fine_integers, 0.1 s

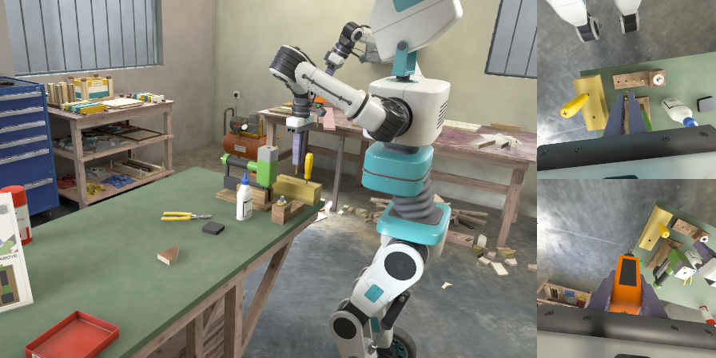R 428 -194 1167, 42 7 -91, -17 99 0, 42. L 386 56 952, 0 0 -100, 5 100 0, 7. Base. Camera -213 1430 1429, 43 -83 -35, -88 -48 5
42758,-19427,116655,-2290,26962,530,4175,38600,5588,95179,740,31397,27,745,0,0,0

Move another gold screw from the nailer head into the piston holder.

42729,-19445,116723,-2285,26966,534,3187,38409,5542,90279,757,31418,-2,523,4,0,0
